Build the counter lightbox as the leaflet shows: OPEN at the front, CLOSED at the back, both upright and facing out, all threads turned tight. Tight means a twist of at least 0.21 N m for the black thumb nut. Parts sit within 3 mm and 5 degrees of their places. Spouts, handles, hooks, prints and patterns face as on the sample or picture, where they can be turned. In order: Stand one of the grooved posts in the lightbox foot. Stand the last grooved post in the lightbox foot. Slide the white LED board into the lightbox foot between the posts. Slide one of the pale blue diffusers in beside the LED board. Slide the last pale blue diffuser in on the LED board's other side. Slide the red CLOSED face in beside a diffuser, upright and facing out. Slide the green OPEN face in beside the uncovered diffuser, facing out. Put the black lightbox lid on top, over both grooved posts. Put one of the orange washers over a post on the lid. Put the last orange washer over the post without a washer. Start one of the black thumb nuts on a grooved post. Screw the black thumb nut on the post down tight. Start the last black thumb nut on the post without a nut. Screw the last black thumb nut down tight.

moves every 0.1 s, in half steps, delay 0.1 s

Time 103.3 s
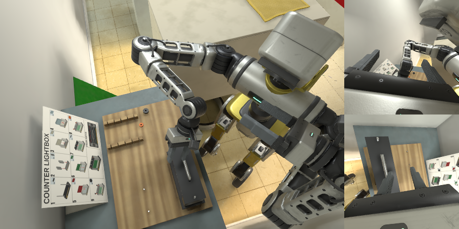C562 R498690303476583450412459475044e472645388 L543609308428506569561553559110e577677261

R438522580499500482500
R461540588499498482500
R478554588499498482500
R497570584499498482500
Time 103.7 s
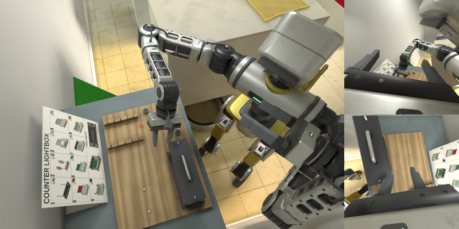C562 R486695320487585449408471474044e474654415 L543609308428506569561553559110e577677261

R512580575499498482500
R522590561500500480500
R523596549500500480500
R523600538499498482500
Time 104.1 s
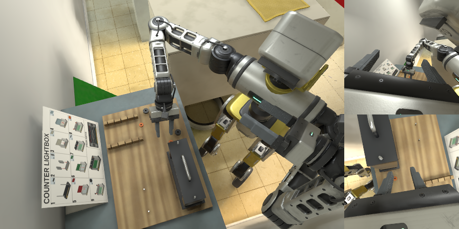C562 R489713335499586448405483474044e483661434 L543609308428506569561553559110e577677261

R520602530499498482500
R516600520499498482500
R511592511500500485500
R507566505500500489500
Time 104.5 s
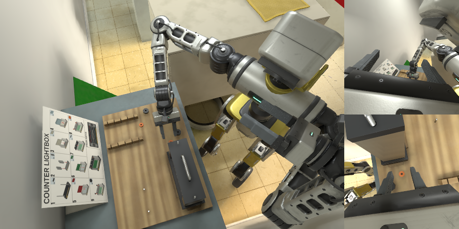C562 R493734341511584447404496473044e486664438 L543609308428506569561553559110e577677261

R503540503500500494500
R501520503
R500506500
R500500500500500500500
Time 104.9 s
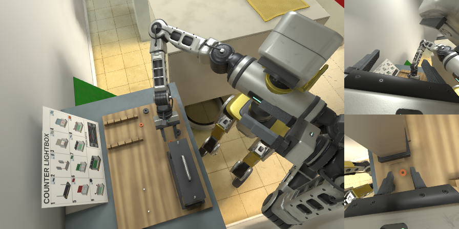C562 R493742341515584447404500473044e484666436 L543609308428506569561553559110e577677261

hold
hold
R501504498
R500512496
R502522494e488502486
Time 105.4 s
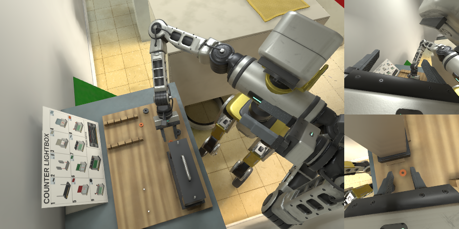C562 R493743341515584447404500473044e484666435 L543609308428506569561553559110e577677261

R503530493e485502479
R501532492
R502530494
R502522496
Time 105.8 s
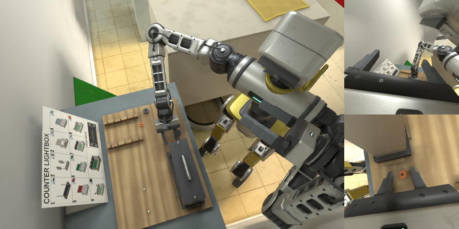C562 R494749339515584447404500473044e482667431 L543609308428506569561553559110e577677261

R501514498
hold
hold
hold
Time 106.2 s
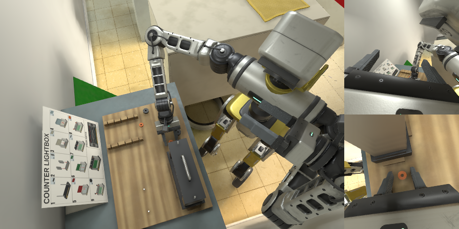C562 R494752339515584447404500473044e480668429 L543609308428506569561553559110e577677261

R500500500500500500460
R500500500500500500460
R500500500500500500468
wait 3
R500486500
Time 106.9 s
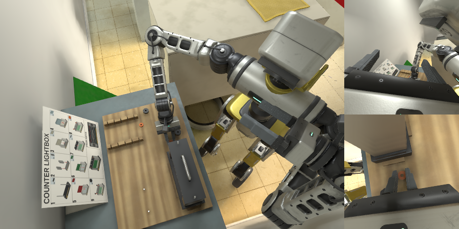C562 R494752339515584447404500473020e480668429 L543609308428506569561553559110e577677261

R500470500
R500446500
R500426500
R502404496
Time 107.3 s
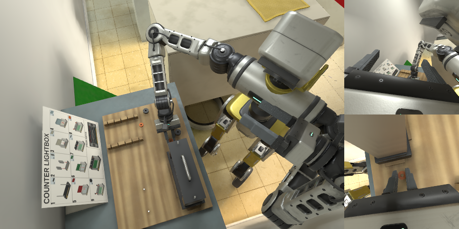C562 R494745339515584447404500473020e482666432 L543609308428506569561553559110e577677261

R502392490500502500500
R505388483500504500500
R508390477501506498500
R511394468501506498500
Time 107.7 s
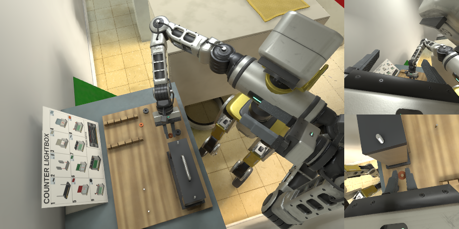C562 R495723337514584447403499474020e485663437 L543609308428506569561553559110e577677261

R515398454498504499500
R519406439498504499500e462468436 Le500498500
R524416428500506500500
R527432416500506500500
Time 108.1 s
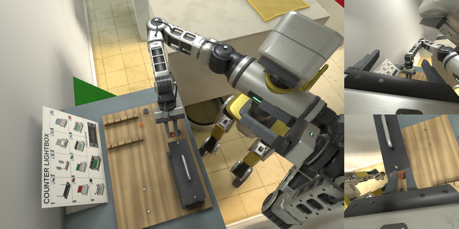C562 R498702328512584446402500478020e480658429 L543609308428506569561553559110e577677261

R533448406500506500500
R534466399
R536478394498504499500
R537494392498506499500e498470377
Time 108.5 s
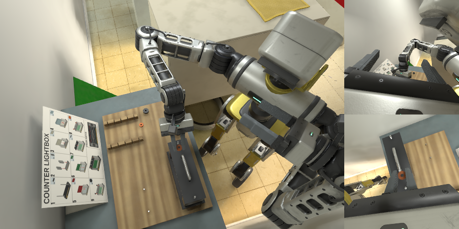C562 R504690309510584447402500482020e472650405 L543609308428506569561553559110e577677261

R536508394498506499500
R536524396499506502500
R534538399499506502500
R530554415
